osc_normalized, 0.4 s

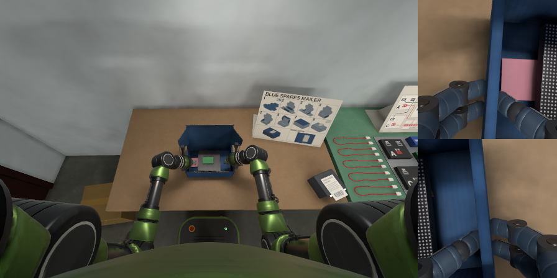R 451 -132 889, 22 0 -97, 0 -100 0, 4, tips 0 -11 145, 12 9 146, -12 9 146. L 453 122 889, 35 0 -94, -1 -100 0, 4, tips 0 13 145, 12 -8 146, -12 -7 146. Base. Head 0 60. Camera 99 0 1771, 50 0 -87, 0 -100 0

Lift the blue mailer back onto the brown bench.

[0.000, 0.000, -0.029, 0.000, 0.000, 0.000, 1.00, 0.000, 0.000, 0.000, 0.000, 0.000, 0.000, 0.000, 0.000, 0.000, -0.001, 0.000, -0.028, 0.000, 0.000, 0.000, 1.00, 0.000, 0.000, 0.000, 0.000, 0.000, 0.000, 0.000, 0.000, 0.000, 0.000, 0.000, 0.000, 0.000, 0.000]
